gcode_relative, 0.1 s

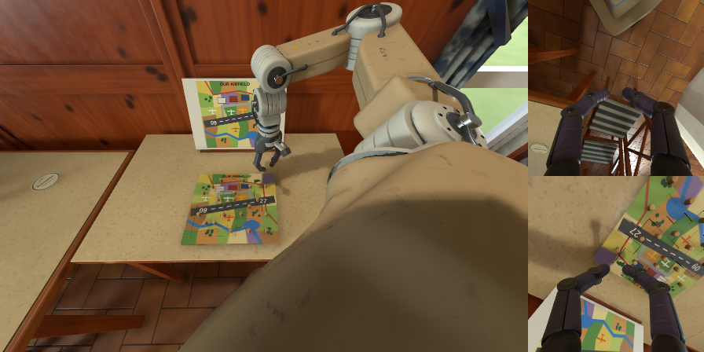R 311 -383 147, 0 0 -100, 27 96 0, 18, tips 0 -17 145, 0 17 146. L 279 373 148, 0 0 -100, -87 49 0, 18, tips 0 17 146, 0 -17 146. Base. Head -51 52. Camera 66 -58 612, 39 -48 -79, -78 -63 0

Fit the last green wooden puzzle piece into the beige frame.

M2
